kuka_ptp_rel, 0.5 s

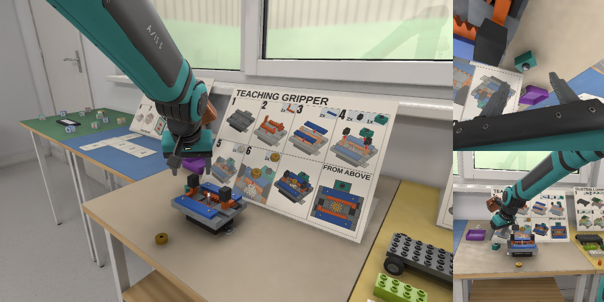R joints -1 -3 126 13 30 -23, 661 36 72, 45 12 -88, -25 97 0, 74. Camera 78 -177 351, 92 19 -35, 20 -98 -1

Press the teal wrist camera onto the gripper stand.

PTP_REL {A1 -0.05, A2 1.85, A3 2.20, A4 1.72, A5 -3.95, A6 -1.92}
